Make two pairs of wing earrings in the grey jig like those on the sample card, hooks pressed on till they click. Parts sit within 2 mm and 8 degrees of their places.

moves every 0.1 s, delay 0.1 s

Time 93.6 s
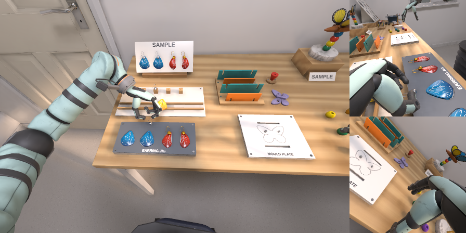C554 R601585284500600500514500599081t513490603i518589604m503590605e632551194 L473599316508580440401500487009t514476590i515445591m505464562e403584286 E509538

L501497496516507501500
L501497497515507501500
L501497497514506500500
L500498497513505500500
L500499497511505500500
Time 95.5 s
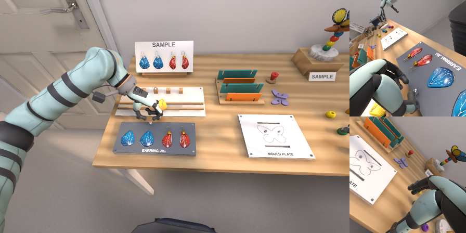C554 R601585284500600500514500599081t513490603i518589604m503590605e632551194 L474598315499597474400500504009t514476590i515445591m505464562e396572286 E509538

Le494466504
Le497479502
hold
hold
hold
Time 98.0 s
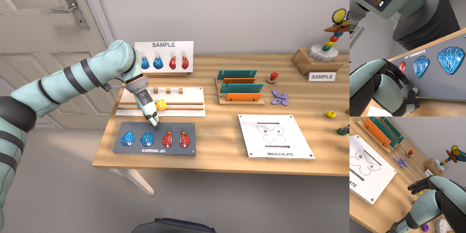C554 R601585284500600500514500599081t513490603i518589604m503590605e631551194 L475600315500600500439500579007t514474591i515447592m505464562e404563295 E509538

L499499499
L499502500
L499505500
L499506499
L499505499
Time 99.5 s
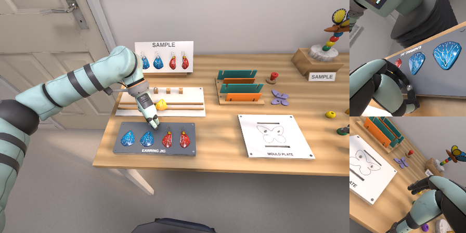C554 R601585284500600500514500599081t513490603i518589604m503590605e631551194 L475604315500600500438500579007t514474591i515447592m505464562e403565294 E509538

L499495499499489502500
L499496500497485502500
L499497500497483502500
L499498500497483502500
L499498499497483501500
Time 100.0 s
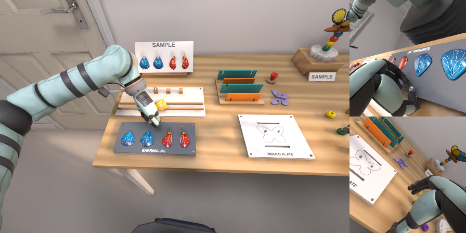C554 R601585284500600500514500599081t513490603i518589604m503590605e632551194 L474602315497600495421500561009t514476591i515445592m505464562e400563292 E509538

L500499499497483501500
L499499500497483501500
L499499500497484501500
L499499500497483501500
L499498499497483501500
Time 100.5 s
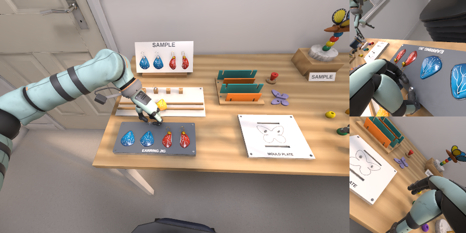C554 R601585284500600500514500599081t513490603i518589604m503590605e632551194 L474602315497599489407501535009t514476591i515445592m505464562e396563289 E509538

L499498499496483500500
L499499500496483500500
L499499500497483500500
L499499499497484500500
L499499499496484499500
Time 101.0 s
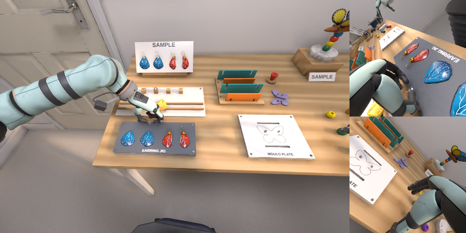C554 R601585284500600500514500599081t513490603i518589604m503590605e632551194 L474602315501598481400501500009t514476591i515445592m505464562e390561285 E509538

L499500499496483499500
L499501499497483499500
L498501499497484499500
L499502499498490499500
L499502499
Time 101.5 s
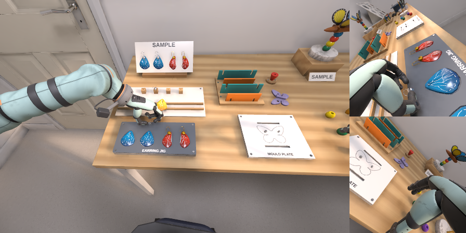C554 R601585284500600500514500599081t513490603i518589604m503590605e632551194 L474603315509597476405501470009t514476591i515445592m505464562e386560281 E509538

hold
hold
hold
Lt500495500i500505500
hold
Li500505500
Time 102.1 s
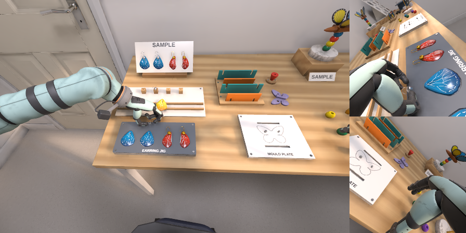C554 R601585284500600500514500599081t513490603i518589604m503590605e632551194 L474604315510597476405502469007t514474591i515447592m505464562e386561281 E509538

Li500505500
Li500505500
Lt500504500i500501500
Lt501501498i501502498m500500499
Lt501499498m500500497
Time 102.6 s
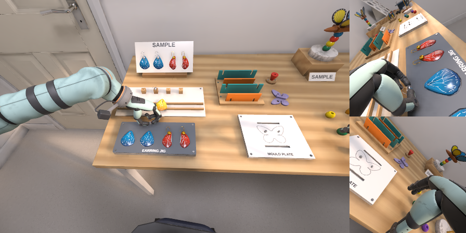C554 R601585284500600500514500599081t513490603i518589604m503590605e632551194 L474604315510597476405502469003t514473591i515451592m505464562e386561281 E509538

Lt501497499i501503499
L500497499m500500497
L500494499t500498500m500500497
L499492500t500497500i500503499
L499493499501499500500t500497499m500500498
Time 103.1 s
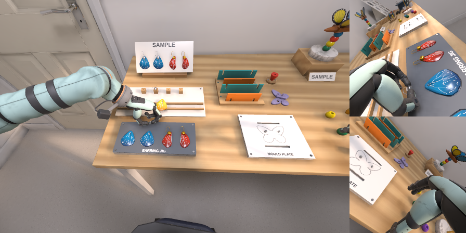C554 R601585284500600500514500599081t513490603i518589604m503590605e632551194 L474603315510597476405502469002t515473590i516452592m505464558e386560281 E509538

L500494498502498501500m500499498
L499495497504495502500t500497499i500504499
L499496495507492503500
L499496492509490504500
L499496490510489505500
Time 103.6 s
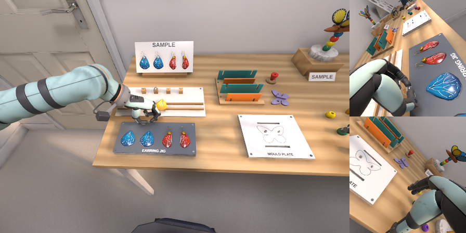C554 R601585284500600500514500599081t513490603i518589604m503590605e632551194 L474601314507599485408501460002t515472590i515453592m505463556e383556279 E509538

L499497490510489505500
L499498490510488506500
L499499490510488507500
L499500491509488507500
L500501492509488507500
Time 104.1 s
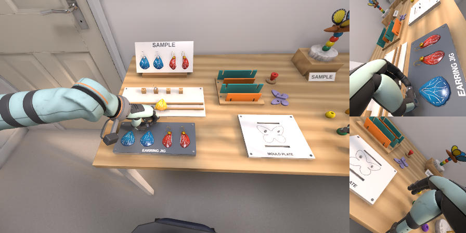C554 R601585284500600500514500599081t513490603i518589604m503590605e632551194 L473600310498600503418500443002t515472590i515453592m505463556e383554279 E509538

L500501493509488507500
L500501495507489507500
L501502497506490506500i501503498
L501501498504493505500t500498499m500500501
hold
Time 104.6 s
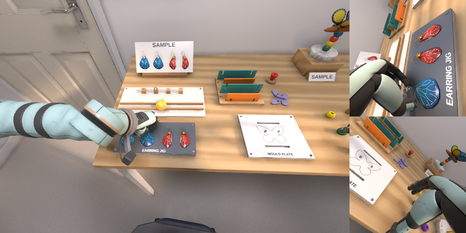C554 R601585284500600500514500599081t513490603i518589604m503590605e632551194 L473602308483597516433500426002t515472590i516453592m505463556e391557287 E509538

L499499499
hold
hold
L499501499500498499500
L499503500499496498500
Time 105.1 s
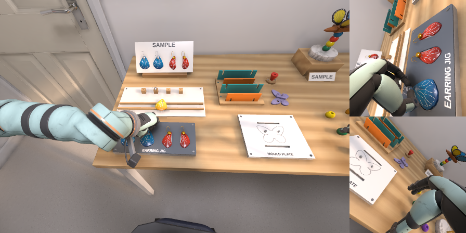C554 R601585284500600500514500599081t513490603i518589604m503590605e632551194 L473602308481597516434500425002t514473590i516453592m505463556e391558287 E509538

L500502500499497499500
L500502499
hold
L499500499
hold
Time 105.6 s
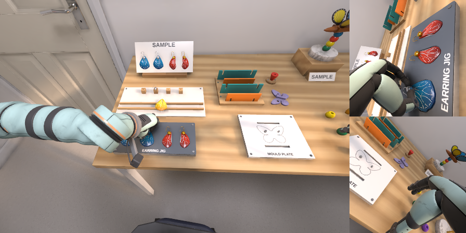C554 R601585284500600500514500599081t513490603i518589604m503590605e632551194 L473604308482597515437500423002t514473590i516453592m505463556e392559287 E509538

hold
Li500502499
Lt500499500i500501500
Lt500501500i500499500
Lt500502500i500499500
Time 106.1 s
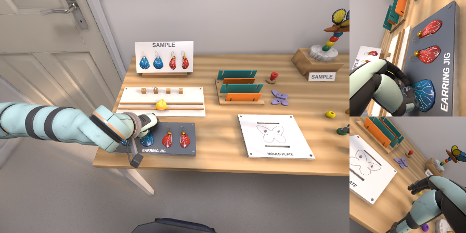C554 R601585284500600500514500599081t513490603i518589604m503590605e632551194 L473604308482597515437500423002t514473590i516453592m505463556e392559287 E509538

Lt500502500i500498500
Lt500503500i500497500
hold
Lt500501500
Lt500499500
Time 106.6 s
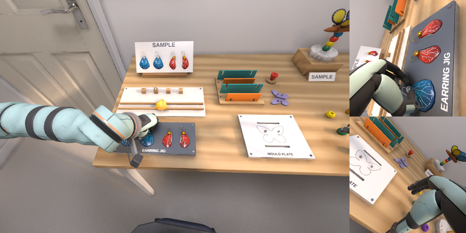C554 R601585284500600500514500599081t513490603i518589604m503590605e632551194 L473604308482597515437500423008t514477590i516450592m505463556e392559287 E509538

L500496499
L500494499
L499493499t500499500i499498500m500500502
L499493499m500501504
L499494499499501499500m500500504
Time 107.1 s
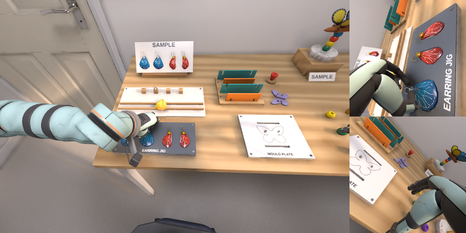C554 R601585284500600500514500599081t513490603i518589604m503590605e632551194 L473602308481597515437500423007t514475591i515449592m505463557e392558287 E509538

L499495499498504497500m500500504
L499496499496508495500
L499497499494512494500
L498498499493514494500
L498500499493514493500
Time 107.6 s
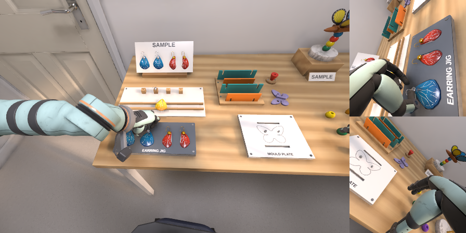C554 R601585284500600500514500599081t513490603i518589604m503590605e632551194 L473600307490599509426499432007t514475591i515447592m505463562e387555283 E509538

L498501500493512494500
L498501500494510495500
L500499500497506497500
L500499500499502499500
hold
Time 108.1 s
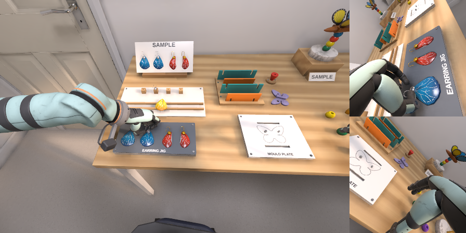C554 R601585284500600500514500599081t513490603i518589604m503590605e632551194 L473601307500600500415500447007t514475591i515447592m505463562e382554278 E509538

L499499499
Lt500497500i500503500
Lt501495500i501505500
Li501506500
Li501506500
Lt500498500i500506499
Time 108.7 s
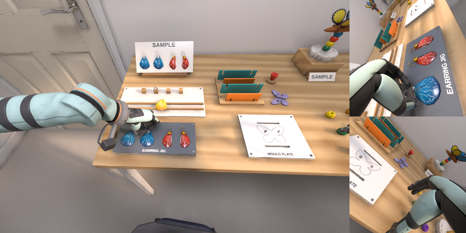C554 R601585284500600500514500599081t513490603i518589604m503590605e632551194 L473601307500600500416500446000t515470591i516453592m505463562e382554278 E509538

Lt500497500
Li500503499
Lt500496500
Lt500496500i500501500
L499500499t500495500
L499501499t500498498i500503498m500500499
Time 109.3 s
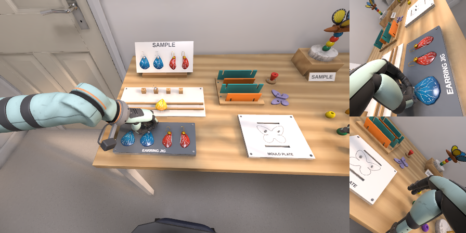C554 R601585284500600500514500599081t513490603i518589604m503590605e632551194 L473601307500600500416500446000t515466591i516457592m505463562e382554278 E509538

L499503499t500498498i501504498m500500498
L500505499m500500497
L500506499t502489494i503511493
L499508499t504481487i504518486m500500497
L499510500t505476483i505521482
